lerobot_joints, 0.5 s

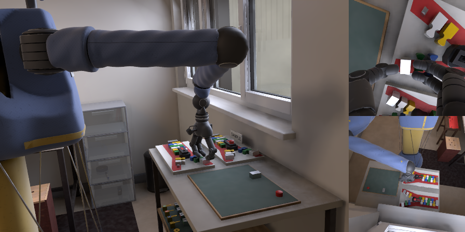R joints 89 32 -109 109 -72 -8 69, 676 -127 43, 0 1 -100, -11 99 1, 29, tips 0 -29 159, 15 23 160, -15 23 161. Torso joints 740. Camera 59 -1309 537, 37 90 -21, 92 -39 -7
{"j1.pos": 88.7, "j2.pos": 31.9, "j3.pos": -109.1, "j4.pos": 108.8, "j5.pos": -71.9, "j6.pos": -7.7, "j7.pos": 69.4, "grip.pos": 19, "thumb_x.pos": 0.0, "thumb_y.pos": -29.1, "thumb_z.pos": 159.4, "index_x.pos": 15.2, "index_y.pos": 22.6, "index_z.pos": 159.9, "middle_x.pos": -15.2, "middle_y.pos": 22.7, "middle_z.pos": 161.1, "t1.pos": 739.6}

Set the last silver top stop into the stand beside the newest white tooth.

{"j1.pos": 90.3, "j2.pos": 37.4, "j3.pos": -109.4, "j4.pos": 107.1, "j5.pos": -71.7, "j6.pos": -5.7, "j7.pos": 66.4, "grip.pos": 28, "thumb_x.pos": 0.0, "thumb_y.pos": -33.3, "thumb_z.pos": 159.2, "index_x.pos": 15.2, "index_y.pos": 31.4, "index_z.pos": 159.9, "middle_x.pos": -15.2, "middle_y.pos": 32.0, "middle_z.pos": 160.1, "t1.pos": 741.7}
